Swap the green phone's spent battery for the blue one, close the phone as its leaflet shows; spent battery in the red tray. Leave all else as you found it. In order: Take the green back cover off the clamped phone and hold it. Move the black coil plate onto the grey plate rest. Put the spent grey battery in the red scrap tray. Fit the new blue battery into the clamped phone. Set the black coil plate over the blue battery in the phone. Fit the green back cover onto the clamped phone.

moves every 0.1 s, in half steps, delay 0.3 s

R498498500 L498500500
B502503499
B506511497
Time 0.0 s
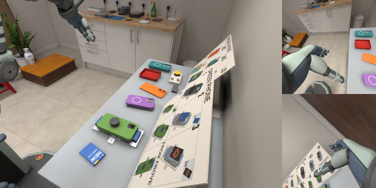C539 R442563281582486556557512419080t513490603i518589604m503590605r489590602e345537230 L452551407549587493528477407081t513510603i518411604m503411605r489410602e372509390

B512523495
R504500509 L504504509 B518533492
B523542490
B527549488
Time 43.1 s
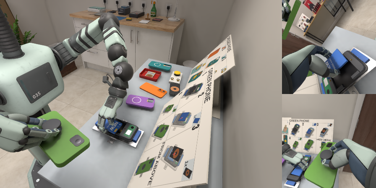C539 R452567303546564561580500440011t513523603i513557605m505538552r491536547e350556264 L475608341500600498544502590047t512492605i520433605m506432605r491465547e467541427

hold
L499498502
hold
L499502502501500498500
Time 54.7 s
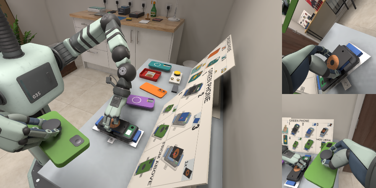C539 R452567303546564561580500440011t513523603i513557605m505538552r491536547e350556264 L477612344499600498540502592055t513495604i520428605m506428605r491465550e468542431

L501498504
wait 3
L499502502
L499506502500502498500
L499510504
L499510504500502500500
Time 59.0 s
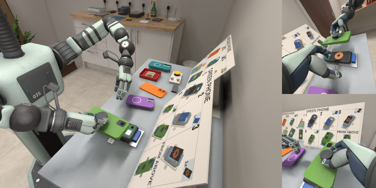C539 R472593334538558572589498454011t513524603i513557605m505538552r491536547e378549266 L479594371468589468462519591064t512499604i520423605m506423605r491466555e459551472

R508542515501498498500t501522493i505472487 L501476559490454529500
R501522504t500519494i504474489 L499476558490452529500
R496506501t500516496i504477491 L499476556490454527500
L499480548491462523500
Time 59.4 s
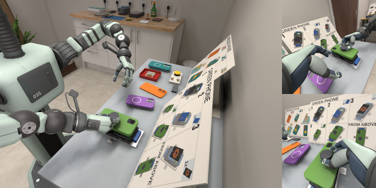C539 R479605344536556575591498458011t513524603i513557605m505538552r491536547e394553269 L481589383465578449429513569064t512499604i520423605m506423605r491466555e449559486

L500486535493472516500
L500492516498486509500
hold
hold
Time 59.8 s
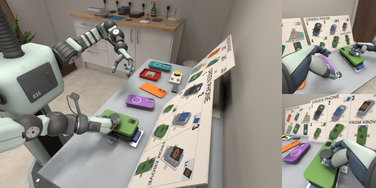C539 R479607344536556575591497458011t514523604i516556605m505538552r491536547e396555269 L481584394470568433410502543064t512499604i520423605m506423605r491466555e440569495

hold
hold
hold
R498498499
L495498497
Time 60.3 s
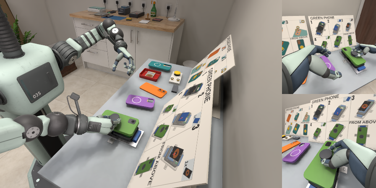C539 R479607344536556575591497458011t514523604i516556605m505538552r491536547e396555269 L481583395471567432408500539064t512499604i520423605m506423605r491466555e439570496

hold
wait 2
R498500499500500502500
R497504497497502507500
R495508497496504507500
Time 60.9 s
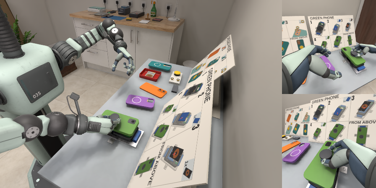C539 R479607344536556575591497458011t514523604i516556605m505538552r491536547e396555269 L481583395471567432408500539064t512499604i520423605m506423605r491466555e439570496

R495508497497504507500
R497508497497504505500t500517495
R498508499
R498508500500500500500
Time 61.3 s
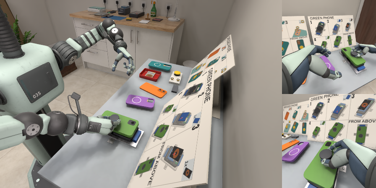C539 R479608343535558573590500457011t514523604i516556605m505538552r491536547e396553270 L481583395471567432408500539064t512499604i520423605m506423605r491466555e439570496

R498510500
R498510499
R498508499
R498508499
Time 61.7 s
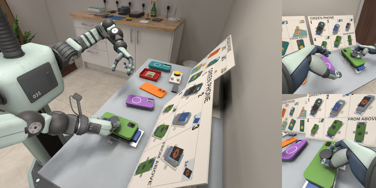C539 R479610343535560572590502456011t514523604i516556605m505538552r491536547e397553271 L481583395471567432408500539064t512499604i520423605m506423605r491466555e439570496

R498512499t501520494i501475489
R498516500t501523492i502472486
R498522500t501526490i502470484
R496526499t502526490
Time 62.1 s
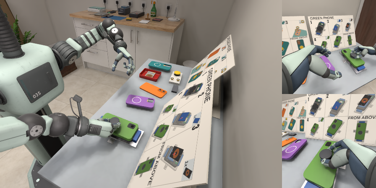C539 R479611343535559572590501456011t515523604i516556605m505538552r491536547e398554270 L481583395471567432408500539064t512499604i520423605m506423605r491466555e439570496

R496530499t502528488i504471487
R498534500t501528488i503471487
R498536499
R500500498501500504500
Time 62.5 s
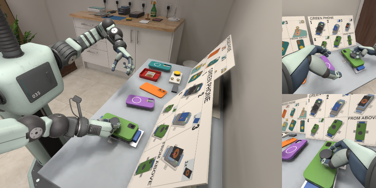C539 R479611343536559573590499456011t515524604i515557605m505538552r491536546e398555270 L481583395471567432408500539064t512499604i520423605m506423605r491466555e439569496

hold
hold
hold
hold
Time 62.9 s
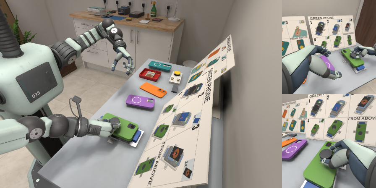C539 R479611343536559572590499456011t515524603i514557605m505538552r491536547e398555270 L481583395471567432408500539064t512499604i520423605m506423605r491466555e439569496

hold
R495498497499500506500t503527489i504472488
R495494497 L498500499
Rt503526490i504473489
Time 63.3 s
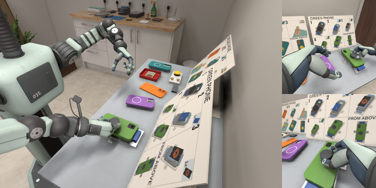C539 R479611343536558573590499456011t513523603i513557605m505538552r491536547e398555270 L481583395471567432408500539064t512499604i520423605m506423605r491466555e439570496

hold
hold
Rt504524491i504474489
Rt504522493i504476491
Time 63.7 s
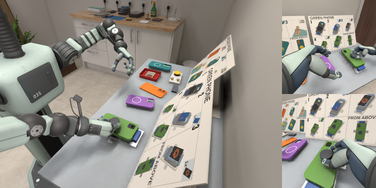C539 R479611343536559572590501455011t513524603i513557605m505538552r491536547e398554270 L481584395471567432408500539064t512499604i520423605m506423605r491466555e439570496

Rt503520494i503478492
Rt502515495i501482494
R497500495t502505499i502494499
R497502495t502500500i502500500
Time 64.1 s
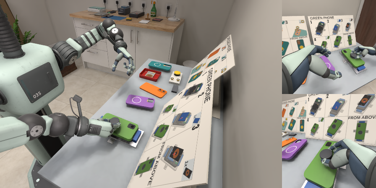C539 R479611344535559572590501456011t513524603i513557605m505538552r491536547e398554270 L481584395471567432408500539064t512499604i520423605m506423605r491466555e439570496

R497500497t501499500i501501500
Ri501501500
Rt500499500i501501500
R497496497t500497500i501503500
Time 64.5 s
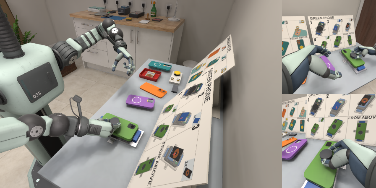C539 R479611343535559573590501456012t514523603i514558605m505538552r491536547e398554270 L481583395471567432408500539064t512499604i520423605m506423605r491466555e439570496

R493482487t500491500i500508500m500499503r500499502
R487464478t499485501i498513500m500498506r500499504
R482448465t500482500i498516499m500499507r500499505
R475442454m500499506r500499505
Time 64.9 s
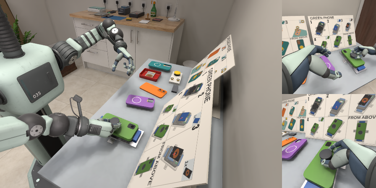C539 R479611343535560572590502456016t513520604i515561605m505538552r491536547e398554270 L481584395471567432408500539064t512499604i520423605m506423605r491466555e439570496

R473434447t500493500i499505500m500500504r500499504
R470430441t500499500i499500500m500500503r500499503
R469430439
R470432441i500498500
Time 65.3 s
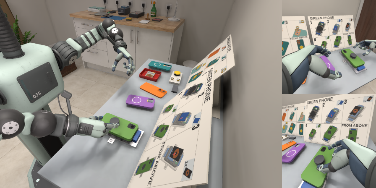C539 R475599335535559572590501456042t513502604i513577605m505536560r491535553e387550267 L481583395471567432408500539064t512499604i520423605m506423605r491466555e439570496

R477442452r500500501
R484458465
R490478482
hold
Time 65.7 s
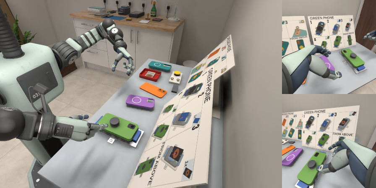C539 R468584322535559573590501456041t513502604i513576605m505536562r491534555e369551264 L481583395471567432408500539064t512499604i520423605m506423605r491466555e439570496

R498498500
hold
hold
hold
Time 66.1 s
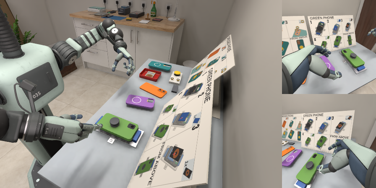C539 R467581318534559573590502456041t513502604i513575605m505536562r491534555e364552263 L481584395471567432408500539064t512499604i520423605m506423605r491466555e439570496

hold
hold
hold
hold
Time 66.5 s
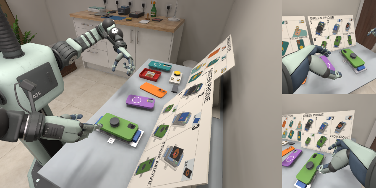C539 R467580318535559573590502456041t513502604i513575605m505536562r491534555e364552263 L481584395471567432408500539064t512499604i520423605m506423605r491466555e439570496

hold
hold
hold
hold
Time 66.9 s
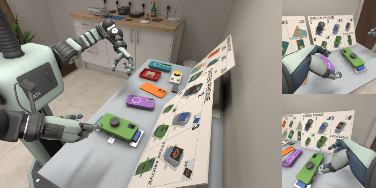C539 R467580318535559573590502456041t513502604i513575605m505536562r491534555e365552263 L481584395471567432408500539064t512499604i520423605m506423605r491466555e439570496

done
